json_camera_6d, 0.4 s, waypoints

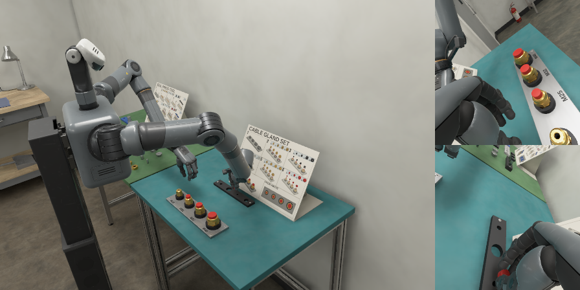R 82 189 1611, 9 89 45, -28 -41 87, 6, tips 17 35 123, 24 57 125, 6 57 125, -13 41 59. L -137 140 1616, 10 89 45, -74 -24 63, 25, tips 17 -26 124, 25 -68 125, 6 -68 124, -13 -40 66. Base. Camera 959, -9 -89 -45
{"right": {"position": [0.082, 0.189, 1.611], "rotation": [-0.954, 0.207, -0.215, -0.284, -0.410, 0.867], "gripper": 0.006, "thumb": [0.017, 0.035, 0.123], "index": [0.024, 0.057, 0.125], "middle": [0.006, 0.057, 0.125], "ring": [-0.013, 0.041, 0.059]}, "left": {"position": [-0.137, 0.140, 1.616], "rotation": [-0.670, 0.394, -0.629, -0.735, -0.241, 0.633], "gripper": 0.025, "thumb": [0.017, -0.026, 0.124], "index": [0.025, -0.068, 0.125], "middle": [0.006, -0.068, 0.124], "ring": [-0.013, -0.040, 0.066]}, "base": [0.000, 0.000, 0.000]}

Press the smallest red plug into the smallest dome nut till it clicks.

{"right": {"position": [0.011, 0.160, 1.598], "rotation": [-0.956, 0.207, -0.206, -0.276, -0.412, 0.868], "gripper": 0.000, "thumb": [0.019, 0.049, 0.118], "index": [0.023, 0.049, 0.122], "middle": [0.006, 0.050, 0.121], "ring": [-0.013, 0.042, 0.057]}, "left": {"position": [-0.140, 0.106, 1.673], "rotation": [-0.601, 0.418, -0.681, -0.793, -0.208, 0.572], "gripper": 0.026, "thumb": [0.016, -0.025, 0.124], "index": [0.026, -0.068, 0.125], "middle": [0.006, -0.068, 0.124], "ring": [-0.013, -0.040, 0.065]}, "base": [0.000, 0.000, -0.001]}
